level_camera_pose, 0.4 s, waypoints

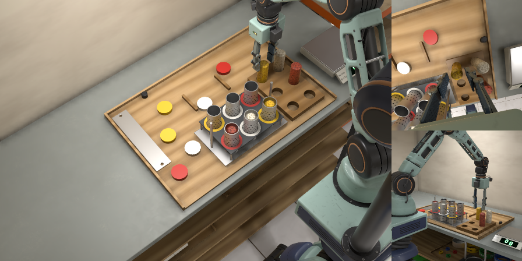R 163 1165 1055, 1 100 0, 79 0 61, 49. Base. Camera 1286, -4 83 56, 100 5 0
R541791514501600500579500561049 B500500500

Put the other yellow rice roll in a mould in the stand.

R541791514501600500579500561032
